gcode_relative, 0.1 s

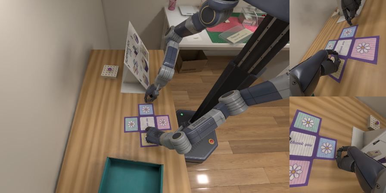R 322 -241 35, -18 36 -92, 43 -81 -40, 0, tips 32 78 94, 28 107 122, 5 41 64, -10 38 59, -22 38 55. L 482 -75 7, 1 -2 -100, -19 98 -2, 0, tips 33 -78 95, 29 -111 121, 5 -41 64, -10 -38 59, -22 -38 54. Base. Camera 724 73 788, -40 -41 -82, -76 65 5

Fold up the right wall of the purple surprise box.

T1 G91 G1 X3.0 Y2.0 Z1.0 A-0.1 B-0.2 C0.3 S0.0
T1 M100 (index) 0.5 2.2 -1.4
T2 G91 G1 X0.1 Y-0.2 Z-0.6
